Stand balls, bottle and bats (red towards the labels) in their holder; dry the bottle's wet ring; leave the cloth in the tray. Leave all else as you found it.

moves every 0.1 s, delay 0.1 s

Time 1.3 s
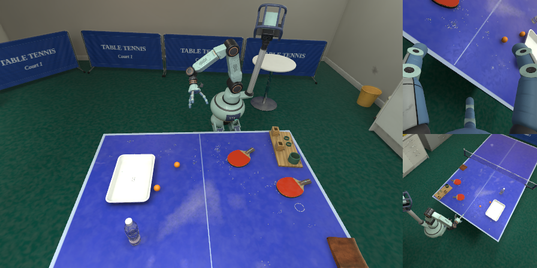C540 R498732614518567428403499476142t500418647i571541647m429541647e559646671

hold
B500499500
B501496498
B503492496
B505488495
B506484494
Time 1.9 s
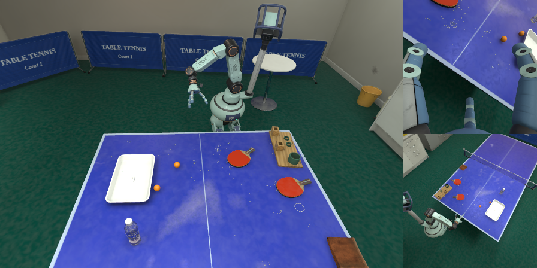C540 R496732614517567427403499476142t500418647i571541647m429541647e558646670

B507480492
B509476490
B510474488
B511471487
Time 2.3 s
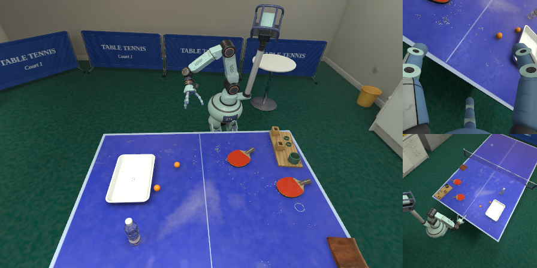C540 R487732610515567427402499479142t500418647i571541647m429541647e550646666

B511468487
B512466486
B513464485
B513463484
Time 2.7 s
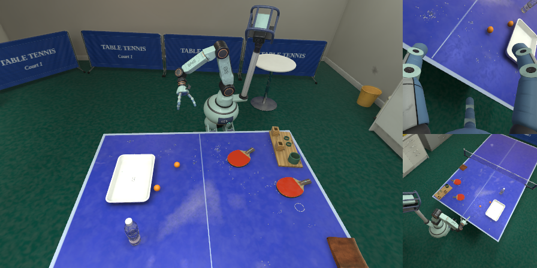C540 R472732606513567427402499483142t500418647i571541647m429541647e538646658

B513462484
B513462484
B514462484
B514462484
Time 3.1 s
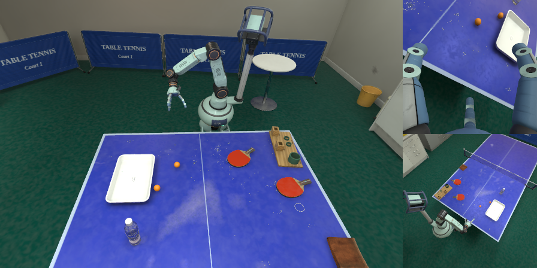C540 R454732601509567426401499487142t500418647i571541647m429541647e522646650

B513463484
B513464484
B512466485
B511469487
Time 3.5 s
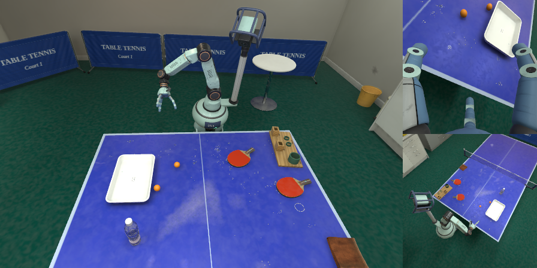C540 R436732597505567426400499492142t500418647i571541647m429541647e507646643

B511471488
B510473489
B508476490
B507480491
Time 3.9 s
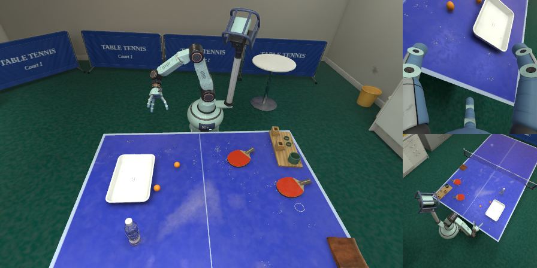C540 R423732595503567426400500496142t500418647i571541647m429541647e494646638

B506484493
B505488495
B503491496
hold
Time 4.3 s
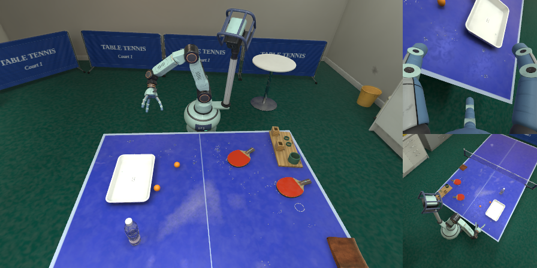C540 R413732594501567426400500498142t500418647i571541647m429541647e486646635

B505499500
B517500500
B531500500
B537500500
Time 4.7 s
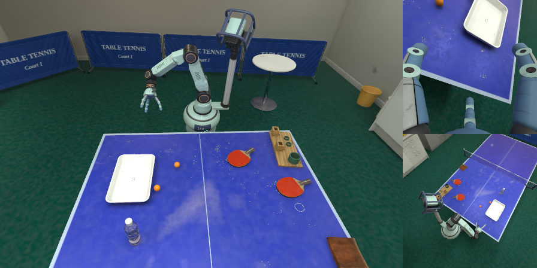C540 R412732592501566425400499499142t500418647i571541647m429541647e485646632

B532500500
B517500500
hold
hold
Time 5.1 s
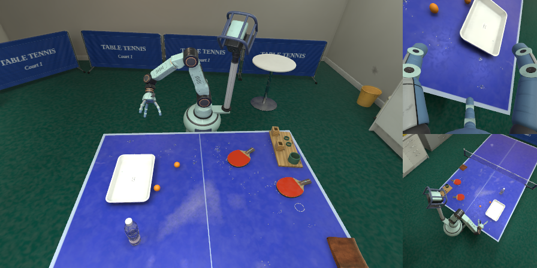C540 R413732577501567426400499499142t500418647i571541647m429541647e486646619

hold
hold
hold
hold
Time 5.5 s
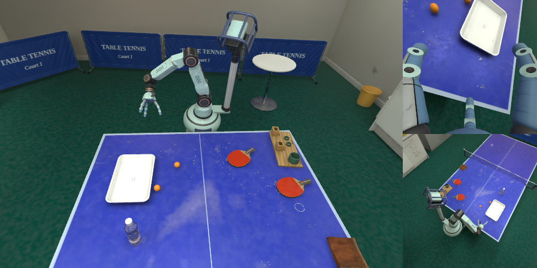C540 R413732578501567426400499499142t500418647i571541647m429541647e486646620

R501502492502498499500t500503500i497498500m503498500
R502505481505497497500t500512500i490494500m510494500
R504509469509495496500i490494500m510494500
R505511461511494496500t500510500i491495500m509495500
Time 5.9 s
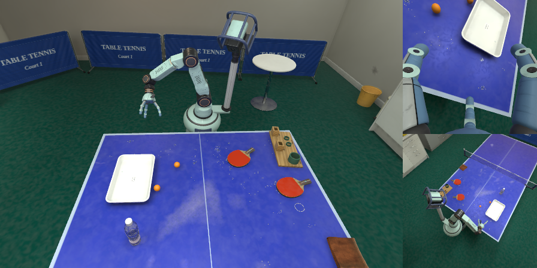C540 R413733575504569428400502496139t500422647i567538647m433538647e485646619

R508513454512494496500t500507499i491495499m509495499
R510515450513494497500t500506500i491495500m509495500
R512515449513495499500t500505500i491495500m510495500
R513516448513496500500t500506500i490494500m510494500
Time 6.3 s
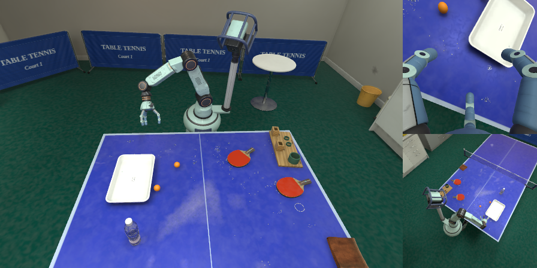C540 R417739556514581443401509488112t500435647i555532647m445532647e483649611

R514516450511498502500t500507500i490494500m510494500
R515516451510499503500t500508500i490494500m510494500
R516516451509499504500t500508500i490494500m510494500
R516516450508500504500t500508500i490494500m510494500
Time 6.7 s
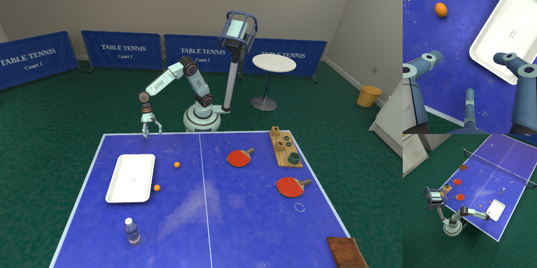C540 R423747535514590459401509486090t500442647i544525647m456525647e482654601

R516517451506501505500t500508500i489494500m510494500
R515517451504502506500t500508500i495498500m505497500
R514516451503503507500t500512500i495497500m505497500
R514516451502503507500t500512500
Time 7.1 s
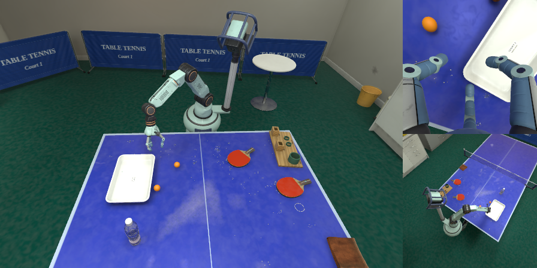C540 R430754513507595469401503487067t500452647i533519647m467519647e482660589

R514516451500504507500t500503500i494496499m506497499
R514516450498505507500t500513496i481489493m519489493
R514516452497505507500t500505499i495497499m505497499
R514517452496505507500t500503500i504503501m496503501
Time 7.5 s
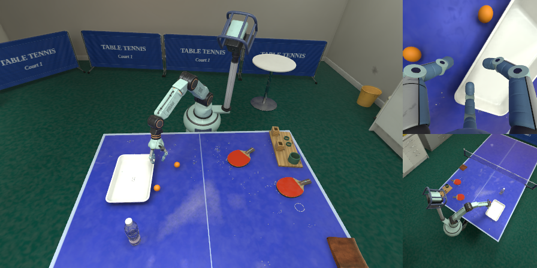C540 R436761492495595471401493493049t500462646i526515646m474515646e484669577

R512515456495505506500m489506503
R510513462495505506500
R507510472495504504500
R505507482496502502500
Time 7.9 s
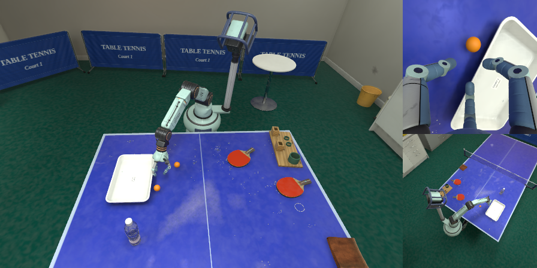C540 R442768472484593466401483502052t500465646i529517646m471517646e486679567

R502503492i501500500
hold
hold
hold
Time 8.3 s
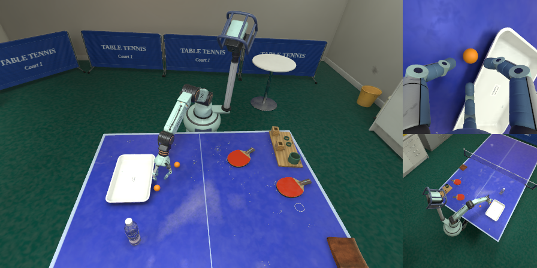C540 R443769467481591463402481504053t500465646i530517647m470517646e487682565

hold
R499500500
hold
hold
